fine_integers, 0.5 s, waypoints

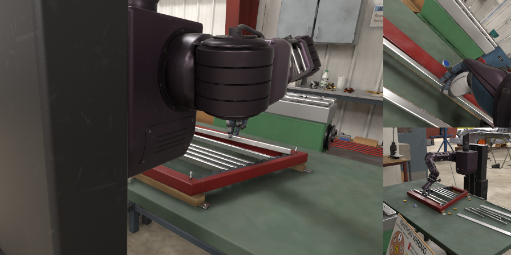R 586 82 67, 1 2 -100, 100 -2 1, 7, tips 13 29 104, 21 48 107, 5 49 106, -8 36 47, -19 35 43. Base. Camera -241 -324 335, 79 56 -27, 59 -80 7
58572,8166,6749,-22426,-21955,-298,697,1255,2918,10434,2108,4848,10654,529,4904,10552,-820,3591,4713,-1850,3497,4280,0,0,0

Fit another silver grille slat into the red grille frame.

58096,9039,6666,-22428,-21951,-297,0,1512,4523,9843,1837,3770,10272,481,4234,10246,-825,3601,4688,-1827,3503,4291,-15,-18,-1
